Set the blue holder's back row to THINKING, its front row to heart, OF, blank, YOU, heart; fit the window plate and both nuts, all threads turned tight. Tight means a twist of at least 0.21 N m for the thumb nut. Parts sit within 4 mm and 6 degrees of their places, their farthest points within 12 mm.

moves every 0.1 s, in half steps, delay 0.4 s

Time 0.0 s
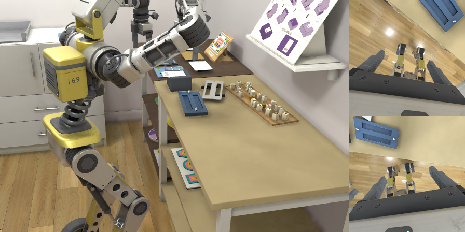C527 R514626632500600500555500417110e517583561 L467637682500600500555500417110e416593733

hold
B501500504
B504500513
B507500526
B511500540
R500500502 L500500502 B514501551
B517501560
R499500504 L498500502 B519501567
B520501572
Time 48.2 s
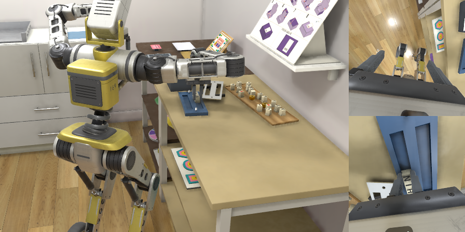C527 R531697686500600500401500488029e560632621 L433653719500600500593500464110e363609731

R502482500
R509466498
R535464491504500501500
R562472484508498500500
R586478478511496496500
R601482475516496493500
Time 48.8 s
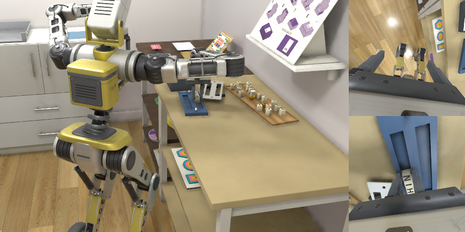C527 R531696686500600500401500488026e560632620 L433653719500600500593500464110e363609731

R607486473521496488500
R607490473524496484500
R607492475526494481500e469542433
R609494475529494479500e466548436
R609496475531494478500
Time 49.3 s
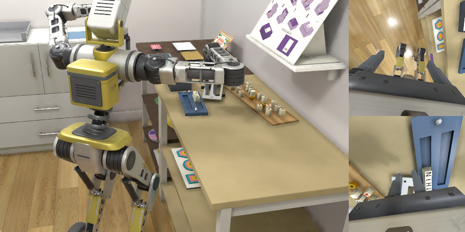C527 R549688681502600509401503486026e558637605 L433653719500600500593500464110e363609731

R607498473529494477500
R607500473524494480500
R604504472522494484500e483524482
R593506476519494487500
R576506478514494491500
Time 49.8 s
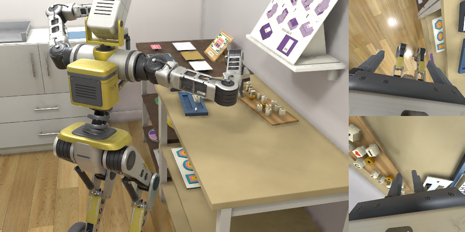C527 R579686674517592535404524484026e549648587 L433653719500600500593500464110e363609731

R556506485507496493500
R539506489505496497500
R526506493
R515506495
hold
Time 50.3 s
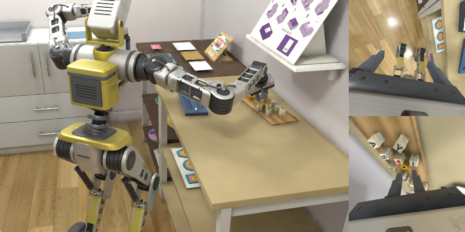C527 R605687667526581553409539485026e546652582 L433653719500600500593500464110e363609731

hold
hold
R500508500493500507500
R500518500487500516500
R500524502482500521500
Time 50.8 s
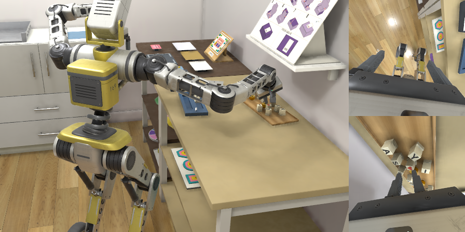C527 R611689665526579555410541485026e547652584 L433653719500600500593500464110e363609731

R500524500479500524500
R500520500476500526500
R500518500476500526500
R500512500477500522500
R500508500482500519500
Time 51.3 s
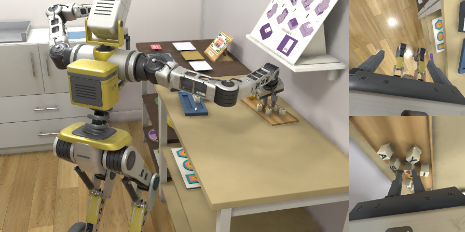C527 R611692666517587546406528481026e550648588 L433653719500600500593500464110e363609731

R500510500487500514500
R500512500492500509500
R500508500
R500504500498500502500
hold
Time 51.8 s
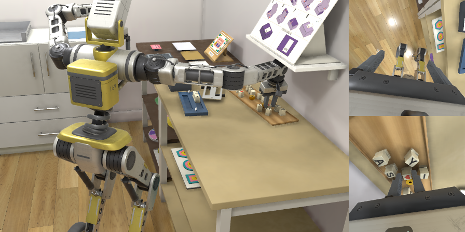C527 R611696665497596528403503478026e557639603 L433653719500600500593500464110e363609731

R500500500
hold
hold
R500500500500500500484
hold
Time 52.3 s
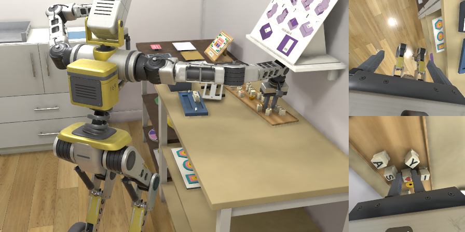C527 R611698666494597525403500478026e558637607 L433653719500600500593500464110e363609731

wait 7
R500500498
hold
hold
hold
R500494500505500497500
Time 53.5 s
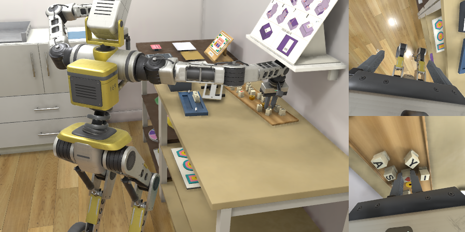C527 R611698665494597525403500478019e558637607 L433653719500600500593500464110e363609731

R500488500508500491500
R500488500513500486500
R500490500516500481500
R500488500521500478500
R500482502526500475500
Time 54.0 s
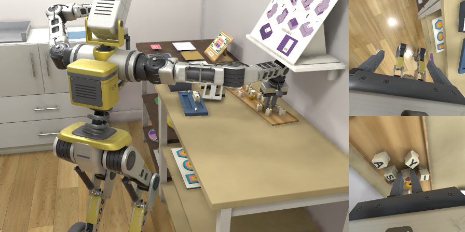C527 R611697665496596527403502478019e558637606 L433653719500600500593500464110e363609731

R500476500526500473500
R496472499524498472500
R476470497518496479500
R454470495509490485500e466532458
R448478494498480487500
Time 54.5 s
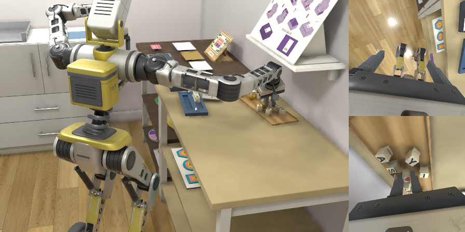C527 R611693665515588544405526480019e553645592 L433653719500600500593500464110e363609731

R454488497490470488500
R458494498486466489500
R460494498486466489500
R460496498488466489500
R462496498488468489500
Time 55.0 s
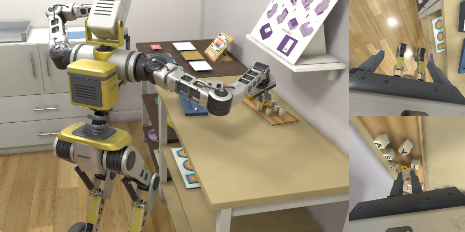C527 R602686664524580554414544473019e544653580 L433653719500600500593500464110e363609731

R462496498486468489500e500504502
R462494498484466491500
R461496500485466493500
R461498500485466493500
R461498500485466493500
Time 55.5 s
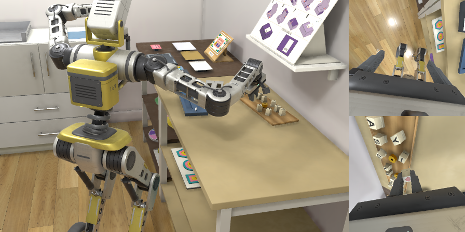C527 R591684663516585550433547443019e542652578 L433653719500600500593500464110e363609731

R463498501483466493500
R463498501483468494500
R463498501484468497500
R463498501484466497500e513496517
R463498501484466497500
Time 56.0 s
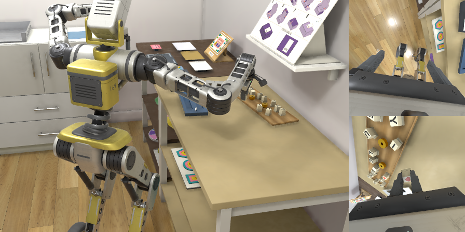C527 R581683663508591542459541419019e543651578 L433653719500600500593500464110e363609731

R463498501484466499500
R463498501484466499500
R465500501484466501500
R465500501484466501500
R465500501485466501500
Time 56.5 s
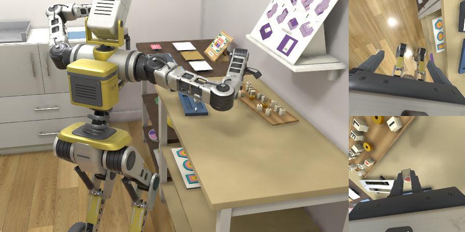C527 R570683663501596528489528405019e546649582 L433653719500600500593500464110e363609731

R465500501485466501500
R465500501485464503500
R465500501487464504500
R465502501487466504500
R465502501487466504500
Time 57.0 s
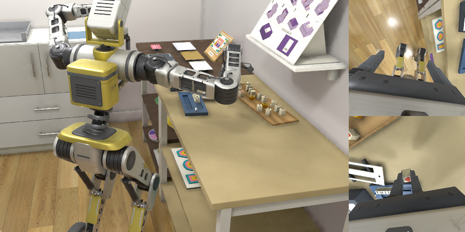C527 R561683664494599513521514403019e550645587 L433653719500600500593500464110e363609731

R467500502489464504500
R465500501489464504500
R465502501489464504500
R467502502491464504500
R465502501493464505500
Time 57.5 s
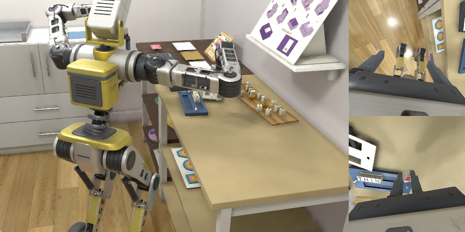C527 R550683664489599496555503416019e554640595 L433653719500600500593500464110e363609731

R465502501493464505500
R465502501493464505500
R467502502493464505500
R467504500495462503500
R465504501495462503500
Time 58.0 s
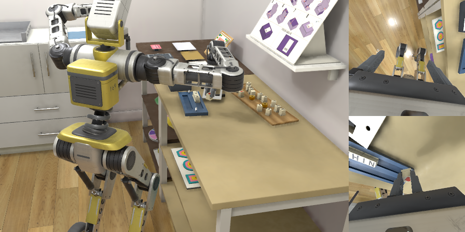C527 R542684664489598485578499437019e557638601 L433653719500600500593500464110e363609731

R465504501497464504500
R465504501498464502500
R465506501500462502500e502488529
R467506502500462502500e502484531
R471506502500468502500
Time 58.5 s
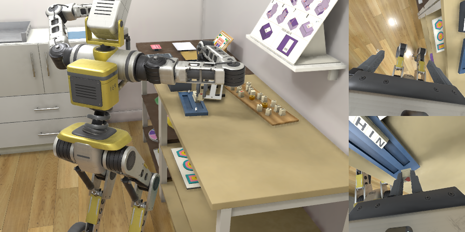C527 R532684664493597476595499468019e559636608 L433653719500600500593500464110e363609731

R473508501500474500500
R480508500500480500500
R487508502500484500500
R492506500500490500500
R496506499500494500500
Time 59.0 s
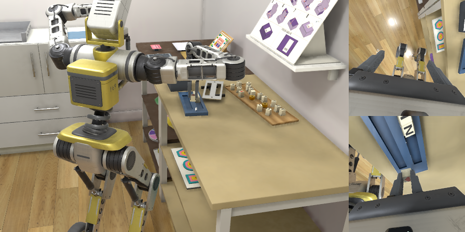C527 R523686665501597474600500503019e560633617 L433653719500600500593500464110e363609731

hold
hold
hold
hold
R500514500
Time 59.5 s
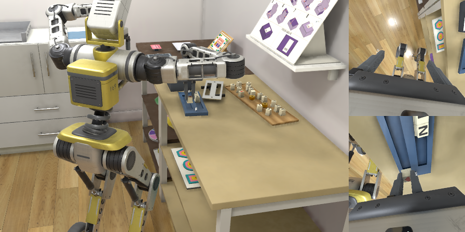C527 R521688665503597474599500512019e560633620 L433653719500600500593500464110e363609731

R500530500
R500532500
R498526498
R498520498
R500518498
R500512498
R500508498
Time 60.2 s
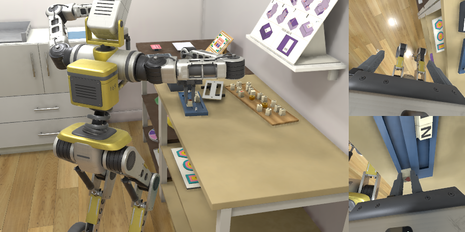C527 R521693665503597474599500512019e560634620 L433653719500600500593500464110e363609731

hold
hold
R500502500500500500510
R500502500500500500507
hold
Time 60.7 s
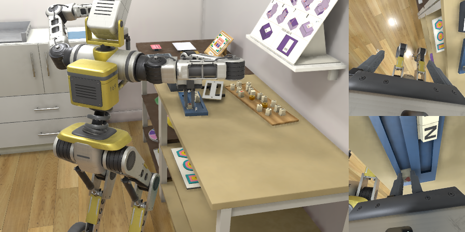C527 R521697664503597474599500512019e560635620 L433653719500600500593500464110e363609731

hold
hold
hold
hold
R500480500
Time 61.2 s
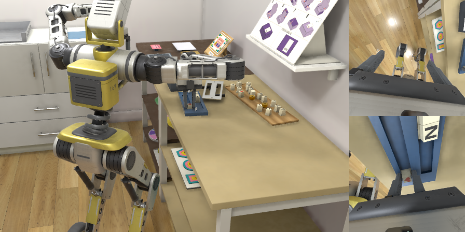C527 R521697664503597474599500512026e560635620 L433653719500600500593500464110e363609731

R502464500500504500500
R512468500500514500500
R522478500500524500500
R530486502500532500500
R532490504500536500500
R534492503500536500500
R534494503500536498500
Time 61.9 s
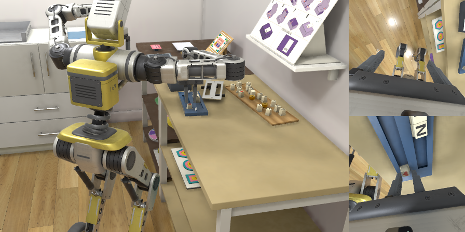C527 R522691664501597474600500505026e560635618 L433653719500600500593500464110e363609731

R534496505503538496500
R534496505503538496500
R534496503505536497500
R534496503505536497500
R534498505507538495500
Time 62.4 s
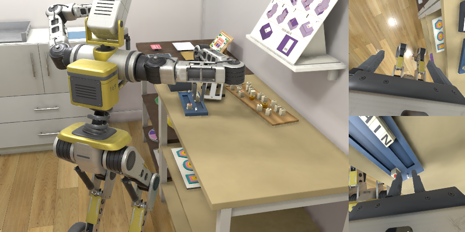C527 R531689665493597476596500472026e559636611 L433653719500600500593500464110e363609731

R534498505507536495500
R534496505507536495500
R534496505507536495500
R534498505509536496500
R534498505511536496500
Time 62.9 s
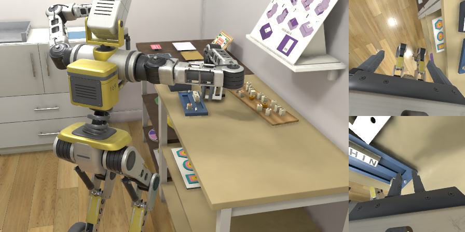C527 R542688666489598485578499437026e557638603 L433653719500600500593500464110e363609731

R534498505511534496500
R534498505511534496500
R534498505511536496500
R534498505513536496500e490514480
R534500505515534497500e488516479
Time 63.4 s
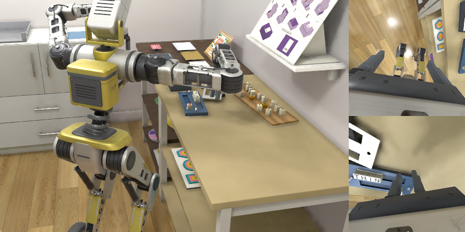C527 R550687668489599496555503416026e556639599 L433653719500600500593500464110e363609731

R536500505515534497500e488512479
R534498505515534497500e489508482
R533500507515534499500e489510482
R534500505514534501500
R536498505516534499500
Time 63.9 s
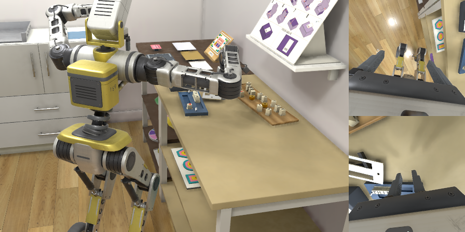C527 R559687669493599511525512404026e553642593 L433653719500600500593500464110e363610731

R536500505516534499500
R536500505516534501500
R536500505516534503500
R536500505516532503500
R536500505516532503500
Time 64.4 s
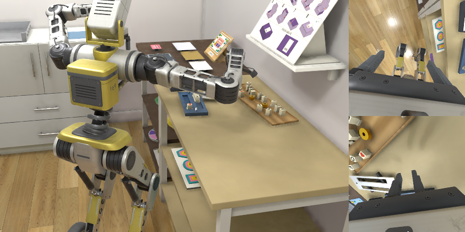C527 R569686670500596527493526404026e550644588 L433653719500600500593500464110e363609731

R538500506517534506500
R538502506517534506500
R538502506515532505500e496510497
R538500506515532507500
R538500506516534509500
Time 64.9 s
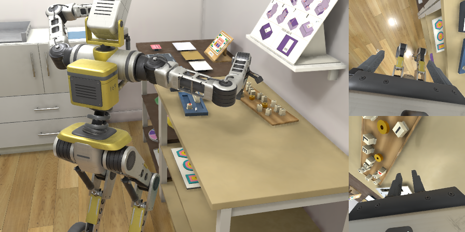C527 R579687672507592539463539416026e548646584 L433653719500600500593500464110e363609731

R538502504515534509500
R538500504514532511500
R538500506514532511500
R538500506512534511500
R538502504512534511500
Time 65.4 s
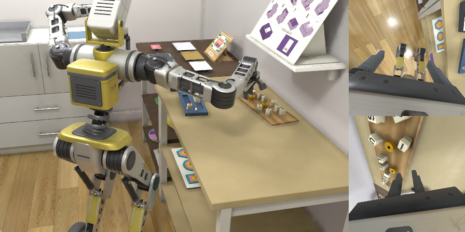C527 R589687673515586549436546439026e547647583 L433653719500600500593500464110e363609731

R538502504514532511500e505502507
R540500504514532511500e506502509
R540500504512532511500e508498512
R538502504512534513500e508496512
R538500504514534513500e508494512
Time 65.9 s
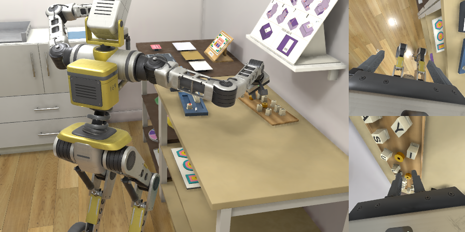C527 R600687675522581554416544468026e548646584 L433653719500600500593500464110e363609731

R538500504514532511500e508494512
R538502504512532511500e507496514
R535504501510530510500
R530502502509524508500
R522504500507518505500
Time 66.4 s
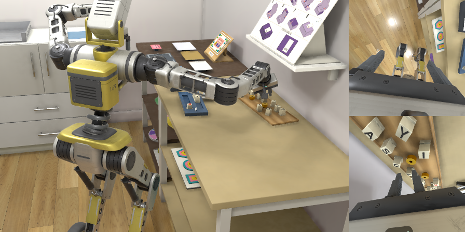C527 R610687676530577556407536501026e550646587 L433653719500600500593500464110e363609731

R514502501505514503500
R510502500504508503500
R506502501502504502500
hold
R500502500
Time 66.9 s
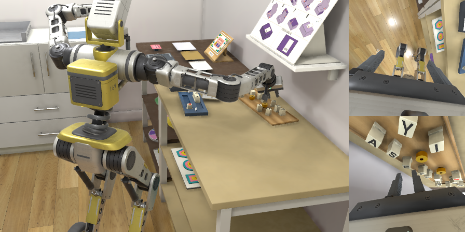C527 R618688676537575554407527526026e552645591 L433653719500600500593500464110e363609731

hold
R500500500
hold
hold
hold
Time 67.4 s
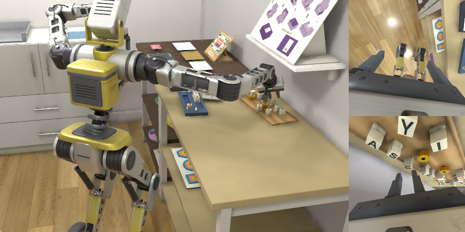C527 R619689676537575554408525529026e552644591 L433653719500600500593500464110e363609731

R500498500
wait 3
R500510500493500507500
R500518500487498514500
R500524502482498519500
R500524500477500524500
R500522500476500526500
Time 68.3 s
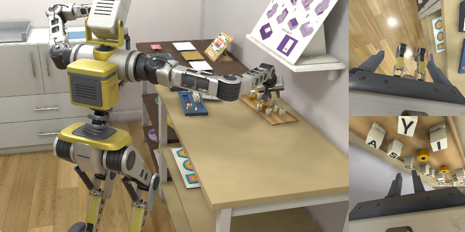C527 R619689676537576554407525528026e553643592 L433653719500600500593500464110e363609731

R500518500476500526500
R500512500479500522500
R500508500482500519500
R500510500487500514500
R500512502492500509500
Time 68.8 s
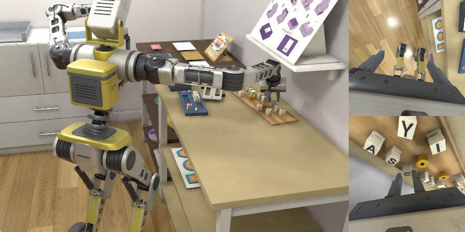C527 R619694677522589540404512524026e557639603 L433653719500600500593500464110e363609731

R500510500495500505500
hold
R500500500
hold
R500500500500500498484
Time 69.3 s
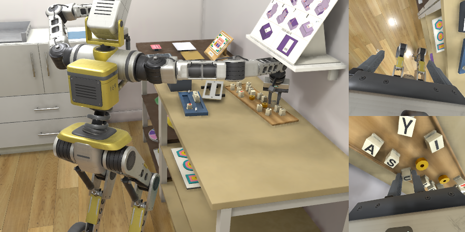C527 R619697677507596526403500523026e560635617 L433653719500600500593500464110e363609731

R500500500
R500500500500500500500
hold
hold
hold
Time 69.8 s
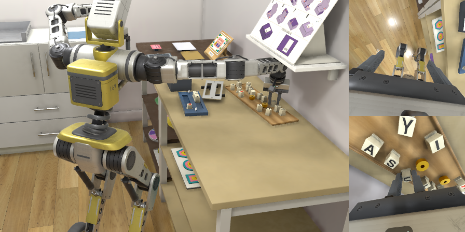C527 R619698677506597525403500523024e560635618 L433653719500600500593500464110e363609731

R500494500503500496500
R500488500507500493500
R500486498513500488500
R500490498516500481500
R500488500521500476500
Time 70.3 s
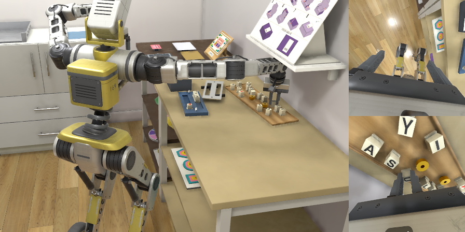C527 R619698677506597525403500523019e560635618 L433653719500600500593500464110e363609731

R500482500526500475500
R500476500526500473500
R498472502526498473500
R486474499517492477500e477528453
R474480499506484483500e481524464
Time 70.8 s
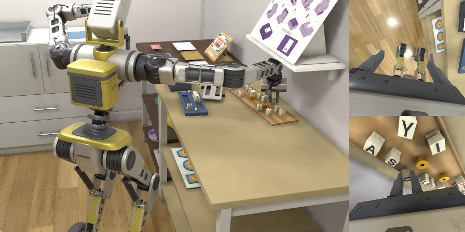C527 R619694676522589539404513524019e558638605 L433653719500600500593500464110e363609731

R465490499497474485500e485518474
R462496496490468488500
R462498498488466489500
R460500498486466489500
R462498498486466489500
